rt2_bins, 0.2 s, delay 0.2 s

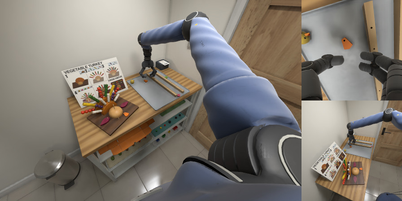R 959 -515 70, -1 -1 -100, -22 -98 1, 36, tips 0 -30 158, 15 29 160, -15 29 160. Base. Camera 130 -50 666, 62 -37 -70, -51 -86 0

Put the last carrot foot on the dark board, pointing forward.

0 133 131 123 128 128 145 195 128 128 128 128 128 128 128 128 128 128 128 128
